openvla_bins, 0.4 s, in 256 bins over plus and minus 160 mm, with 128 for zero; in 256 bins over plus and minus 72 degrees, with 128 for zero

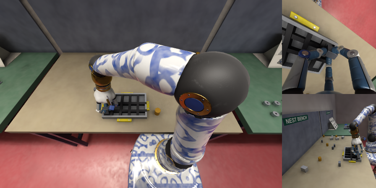R -178 76 540, -15 70 70, -99 -9 -12, 17, tips 0 -15 144, 15 8 145, -15 8 145. Base. Head 0 55. Camera 1416, 0 -57 -82

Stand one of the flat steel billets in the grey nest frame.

130 131 127 128 128 129 4 128 128 128 128 128 128 128 128 128 128 128 128 128 128
